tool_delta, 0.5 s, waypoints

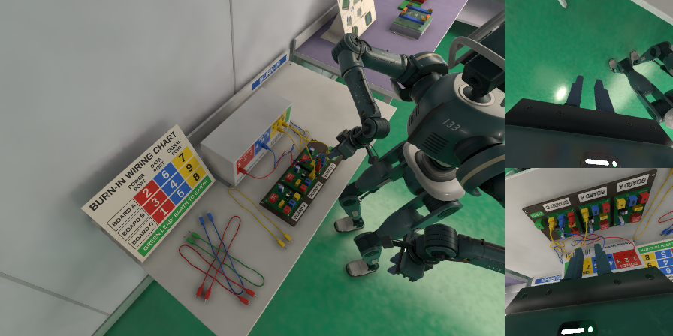R 294 821 632, -35 90 25, -60 -1 -80, 22. L 405 825 237, -8 100 3, 47 1 88, 22. Base. Camera 1055, 1 82 57, 100 -1 0

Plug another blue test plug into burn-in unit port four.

R500501500500500500500 L500499501500500500500 B538545455
